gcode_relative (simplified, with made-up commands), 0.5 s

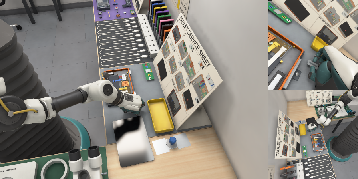R 325 -499 770, 5 -3 -100, 78 -63 6, 5, tips 17 32 106, 18 61 108, 6 45 63, -10 43 56, -22 42 51. Base. Camera -61 -851 1541, 48 43 -77, 65 -76 -2

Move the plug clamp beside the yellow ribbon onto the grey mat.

G91 G1 X-0.3 Y0.0 Z-8.9 A0.0 B0.0 C0.0 S10.8
M100 (thumb) -0.2 -9.2 3.2
M100 (index) -1.7 8.0 2.0
